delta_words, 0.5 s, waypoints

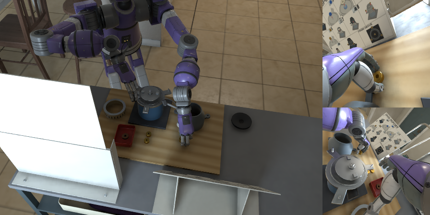R -138 947 922, 0 100 0, 54 0 -84, 96, tips 15 -28 114, 21 120 115, 4 121 116, -12 120 114. L 105 1120 764, 0 100 0, -21 0 98, 40, tips 15 -19 125, 24 -74 125, 6 -74 125, -10 -40 66. Base. Camera 1148, 0 76 65, 100 -1 0

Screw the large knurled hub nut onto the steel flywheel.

R left 1 down 1t500511505i500492504m500494503r500500500 L down 1 tipaway 0 close 1t500498500i500501500m500501500r500500500 B500500500
